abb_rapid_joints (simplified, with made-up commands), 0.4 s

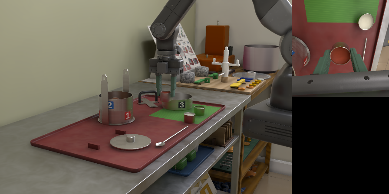R joints -23 41 103 0 37 97, 470 105 117, -1 0 -100, -96 -28 0, 40. Torso joints 481. Base. Camera -274 1073 406, 63 -73 -24, -76 -65 0
MoveAbsJ [-23.1,40.9,102.5,0.5,36.8,96.7], v10, fine, tool0;
g_MoveTo 39.9;
Set_torso [481.5];
Set_base [0.0,0.0,0.0];

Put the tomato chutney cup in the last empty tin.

MoveAbsJ [-9.7,43.4,96.5,0.1,40.1,85.4], v300, fine, tool0;
g_MoveTo 35.1;
Set_base [0.0,0.1,0.0];
